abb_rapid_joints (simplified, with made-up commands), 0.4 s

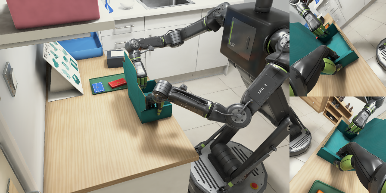R joints 42 40 -34 78 86 -88 -72, 488 -244 855, 0 -1 -100, -1 100 -1, 3, tips 15 38 124, 22 56 125, 3 57 125, -13 57 122, -28 56 109. L joints 48 14 -48 78 70 -78 -48, 487 -10 850, -1 0 -100, 1 100 0, 4, tips 17 -37 124, 23 -55 126, 4 -56 125, -12 -56 121, -27 -55 109. Torso joints 436. Base. Camera 802 831 1589, -23 -78 -59, -95 31 -3
T_ROB_R: MoveAbsJ [41.8,40.2,-34.3,78.0,86.5,-87.7,-71.6], v10, fine, tool0;
T_ROB_R: g_MoveTo 3.5;
T_ROB_R: Set_thumb [15.3,37.8,123.6];
T_ROB_R: Set_index [21.7,56.1,125.3];
T_ROB_R: Set_middle [3.0,56.5,125.0];
T_ROB_R: Set_ring [-12.6,56.8,121.7];
T_ROB_R: Set_little [-27.5,56.0,109.4];
T_ROB_L: MoveAbsJ [47.6,13.7,-48.1,78.0,69.7,-78.2,-47.7], v10, fine, tool0;
T_ROB_L: g_MoveTo 3.5;
T_ROB_L: Set_thumb [16.6,-37.1,123.8];
T_ROB_L: Set_index [22.7,-55.4,125.7];
T_ROB_L: Set_middle [4.1,-55.9,124.8];
T_ROB_L: Set_ring [-12.1,-55.9,121.4];
T_ROB_L: Set_little [-26.7,-55.0,109.4];
Set_torso [436.1];
Set_base [0.0,0.0,0.0];

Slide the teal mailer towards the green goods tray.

T_ROB_R: MoveAbsJ [41.9,40.4,-34.2,77.5,86.4,-87.8,-71.8], v20, fine, tool0;
T_ROB_R: g_MoveTo 0.0;
T_ROB_R: Set_thumb [19.1,69.6,107.2];
T_ROB_R: Set_index [19.9,37.0,116.5];
T_ROB_R: Set_middle [4.2,45.9,120.0];
T_ROB_R: Set_ring [-12.1,52.9,120.4];
T_ROB_R: Set_little [-27.4,53.8,109.1];
T_ROB_L: MoveAbsJ [47.7,13.4,-48.1,77.6,69.3,-77.9,-47.5], v10, fine, tool0;
T_ROB_L: g_MoveTo 0.0;
T_ROB_L: Set_thumb [19.3,-70.5,106.5];
T_ROB_L: Set_index [19.7,-35.2,115.7];
T_ROB_L: Set_middle [4.7,-47.2,120.3];
T_ROB_L: Set_ring [-11.9,-52.5,120.1];
T_ROB_L: Set_little [-26.2,-53.0,108.3];
